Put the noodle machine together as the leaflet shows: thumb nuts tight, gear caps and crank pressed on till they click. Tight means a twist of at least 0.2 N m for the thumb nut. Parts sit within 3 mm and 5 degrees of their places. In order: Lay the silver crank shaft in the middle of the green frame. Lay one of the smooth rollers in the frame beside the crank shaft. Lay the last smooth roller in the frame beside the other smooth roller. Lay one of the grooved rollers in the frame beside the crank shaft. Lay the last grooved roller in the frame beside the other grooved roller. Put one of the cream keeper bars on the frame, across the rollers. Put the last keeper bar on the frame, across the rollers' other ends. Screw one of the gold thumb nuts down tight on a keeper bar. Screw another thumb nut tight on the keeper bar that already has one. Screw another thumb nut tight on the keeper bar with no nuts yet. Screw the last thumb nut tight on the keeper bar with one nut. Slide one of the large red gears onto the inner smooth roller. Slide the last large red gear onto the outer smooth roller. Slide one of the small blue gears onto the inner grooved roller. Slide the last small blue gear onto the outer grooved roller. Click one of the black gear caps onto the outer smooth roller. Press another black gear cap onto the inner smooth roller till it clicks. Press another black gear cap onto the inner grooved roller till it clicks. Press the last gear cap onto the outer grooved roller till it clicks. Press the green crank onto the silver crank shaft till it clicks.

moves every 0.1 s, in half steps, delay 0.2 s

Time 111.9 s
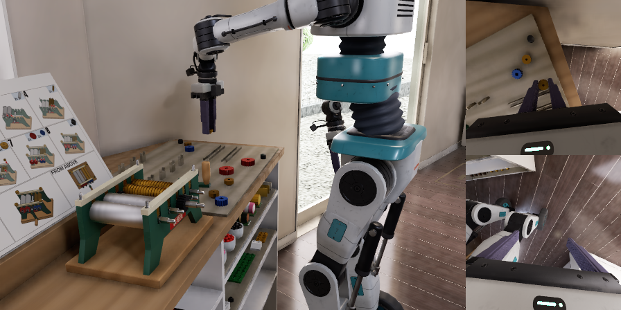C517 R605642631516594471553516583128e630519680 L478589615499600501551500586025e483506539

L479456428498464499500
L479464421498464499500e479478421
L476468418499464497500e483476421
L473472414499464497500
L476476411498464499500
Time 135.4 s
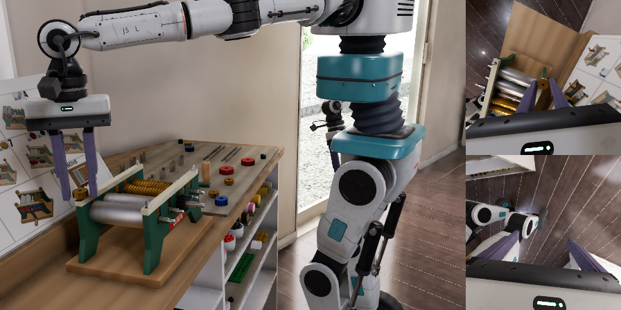C517 R605642631516594471553516583128e629519680 L429573429500600500409500460033e498496455

L502500501501398498500
L500500500500404500481
L500500500500436500500
L500500500500474500500
L500500500500492500500
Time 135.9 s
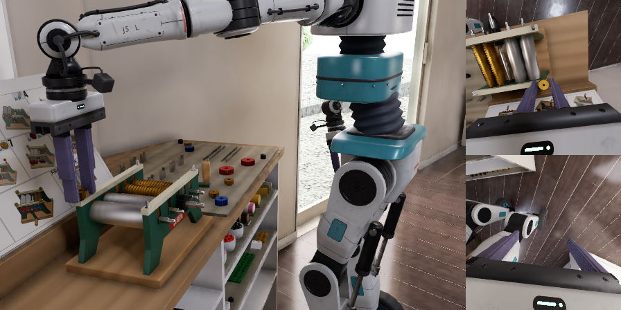C517 R605642631516594471553516583128e629519680 L429573429500600500472500404033e498496455

hold
hold
hold
hold
L499500502500546500500
L499500502500590500500
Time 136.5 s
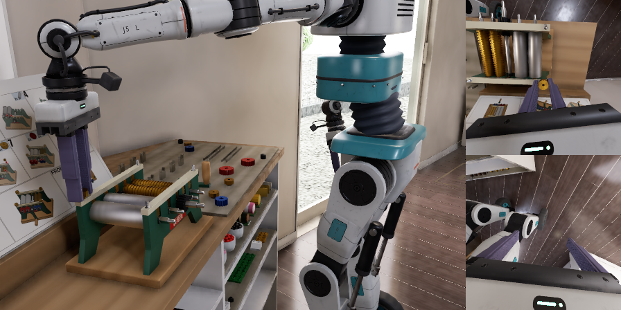C517 R605642631516594471553516583128e629519680 L429573428500600500485500401025e499496455

L499500502500602500500
L499500502500602500500
L499500502500604500500
L499500502500604500500
L499500502500604500500
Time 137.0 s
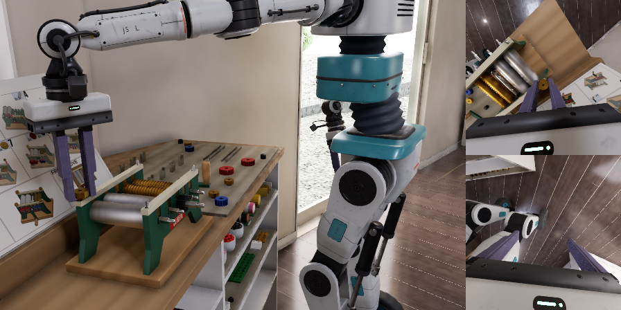C517 R605642631516594471553516583128e629519680 L429573428500600500412500453025e498496455

L499500502500604500500
L499500502500602500500
L499500502500602500500
L499500502500604500500
L499500502502604501500
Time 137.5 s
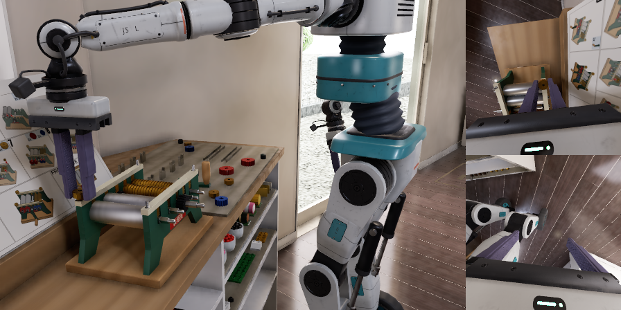C517 R605642631516594471553516583128e629519680 L429573428500600500408500539025e498496455

L499500502502604501500
L499500502500604500500
L499500502502604501500
L499500502502604501500e502492497
L499500502502602501500
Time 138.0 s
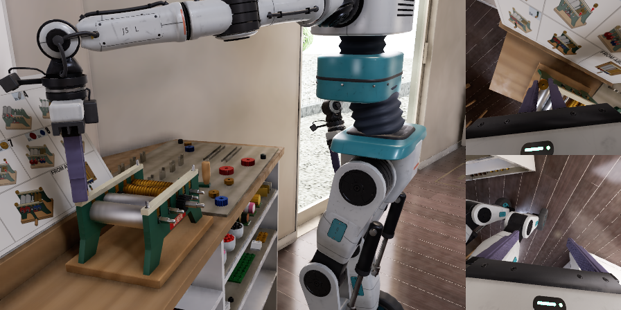C517 R605642631516594471553516583128e629519680 L429573428500600500492500600025e498497455

L499500502500602500500
L499500502500604500500
L499500502502604501500
L499500502502604501500
L499500502500604500500
